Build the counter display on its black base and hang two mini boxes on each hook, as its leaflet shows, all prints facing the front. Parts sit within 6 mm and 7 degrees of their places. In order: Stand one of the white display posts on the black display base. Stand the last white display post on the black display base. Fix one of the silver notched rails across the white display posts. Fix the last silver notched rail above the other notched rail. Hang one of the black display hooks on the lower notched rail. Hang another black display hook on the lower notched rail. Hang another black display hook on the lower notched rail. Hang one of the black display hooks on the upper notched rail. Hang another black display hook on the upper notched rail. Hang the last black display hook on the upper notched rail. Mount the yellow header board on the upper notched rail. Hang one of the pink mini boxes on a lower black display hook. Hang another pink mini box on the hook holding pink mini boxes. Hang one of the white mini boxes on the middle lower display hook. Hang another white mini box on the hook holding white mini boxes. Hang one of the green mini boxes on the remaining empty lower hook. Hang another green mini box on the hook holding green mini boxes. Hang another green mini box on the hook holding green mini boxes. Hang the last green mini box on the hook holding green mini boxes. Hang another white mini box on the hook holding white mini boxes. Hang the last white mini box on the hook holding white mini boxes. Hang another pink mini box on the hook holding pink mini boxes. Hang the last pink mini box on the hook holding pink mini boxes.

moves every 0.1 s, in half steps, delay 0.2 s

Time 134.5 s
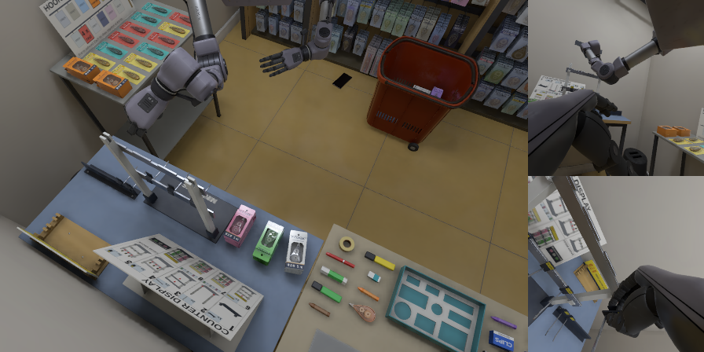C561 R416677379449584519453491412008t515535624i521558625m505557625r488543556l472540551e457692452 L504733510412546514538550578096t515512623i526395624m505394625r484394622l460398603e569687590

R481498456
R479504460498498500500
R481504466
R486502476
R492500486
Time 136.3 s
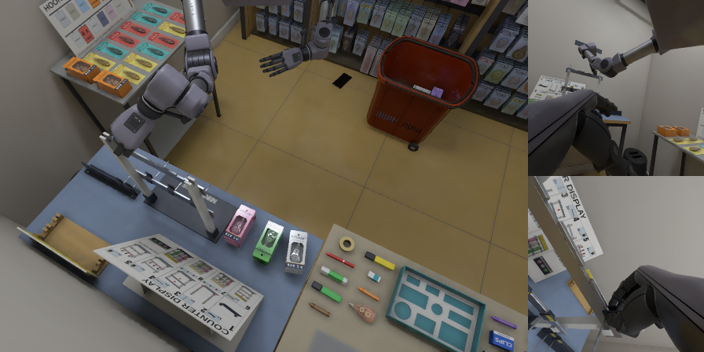C561 R411676364447583517457491410008t515535624i521558625m505557625r488543556l472540551e450681444 L504733510412546514538550578096t515512623i526395624m505394625r484394622l460398603e569687590

R500512500
R500512500
R500512500
R500510500
R500512500
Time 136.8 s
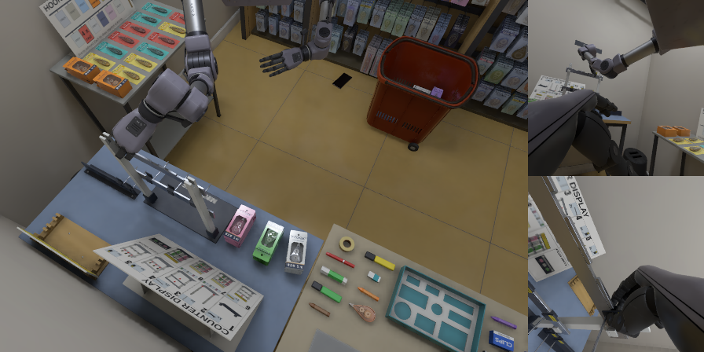C561 R411679363447583517457491410008t515535624i521558625m505557625r488543556l472540551e450683444 L504733510412546514538550578096t515512623i526395624m505394625r484394622l460398603e569687590

R500510500
hold
hold
Rt501511496i500494498m500494498
Rt500502500i500499500m500499500
Rt500499500i500501500m500501500
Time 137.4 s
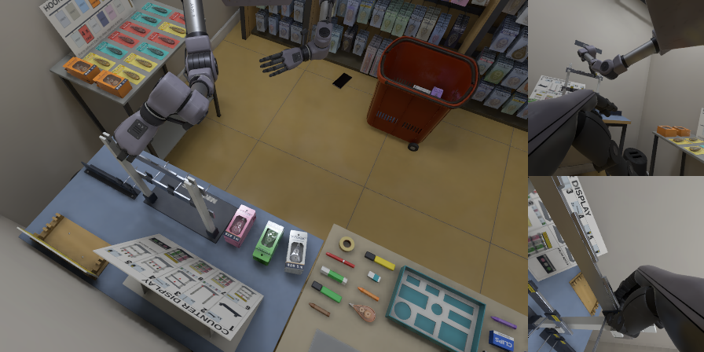C561 R411682363447583517457491410008t515535624i521558625m505557625r488543556l472540551e450684445 L504733510412546514538550578096t515512623i526395624m505394625r484394622l460398603e569687590

hold
Ri500501500m500501500
Rt500499500i500501500m500501500
Rt500496500i500504500m500504500
Rt501494500i501505500m500506499r500498504l500499503
